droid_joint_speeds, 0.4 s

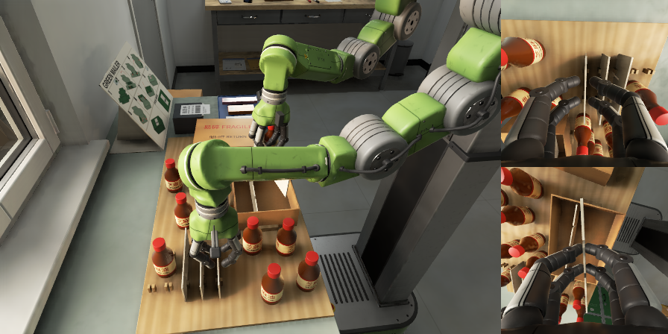R joints -31 -32 81 60 129 134 -34, 408 -9 956, 6 1 -100, -97 -25 -6, 0, tips 18 -7 146, 18 6 146, -18 7 146, -18 -7 146. L joints 8 8 43 50 136 125 -53, 556 268 886, -1 0 -100, 100 -1 -1, 13, tips 18 14 146, 18 -15 147, -18 -14 146, -18 14 146. Torso joints 781. Base. Camera 538 655 1454, -10 -76 -64, -99 12 1

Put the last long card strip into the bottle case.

[-0.05, 0.01, -0.17, 0.07, 0.10, -0.15, 0.15, 1.00, 0.000, 0.000, 0.000, 0.000, 0.000, 0.000, 0.000, 0.000, 0.000, 0.000, 0.000, 0.000, 0.00, 0.00, 0.00, 0.00, 0.00, -0.01, 0.00, 0.90, 0.000, 0.000, 0.000, 0.000, 0.000, 0.000, 0.000, 0.000, 0.000, 0.000, 0.000, 0.000, 0.000, 0.000, 0.000, 0.000]
